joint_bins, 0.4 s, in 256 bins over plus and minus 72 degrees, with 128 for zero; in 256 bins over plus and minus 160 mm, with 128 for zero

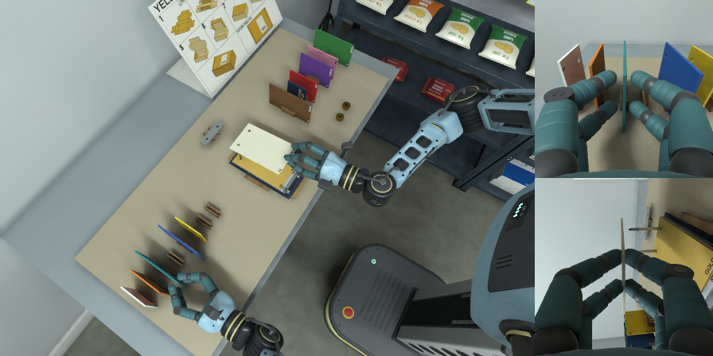R joints 38 27 -81 105 -43 -72 -88, 545 -31 961, 99 7 -10, -10 -1 -99, 0, tips 19 -7 129, 19 6 130, -19 6 130, -19 -7 130. L joints 72 65 -122 94 -56 -53 -121, 594 367 921, 100 -1 -9, -1 -100 1, 13, tips 19 14 131, 19 -15 131, -19 -14 131, -19 14 131. Torso joints 738. Base. Camera 386 323 1674, 23 -34 -91, -84 -54 -1

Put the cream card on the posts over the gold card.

127 126 129 126 130 126 127 0 128 128 128 128 128 128 128 128 128 128 128 128 128 128 128 128 128 128 128 28 128 128 128 128 128 128 128 128 128 128 128 128 128 128 128 128
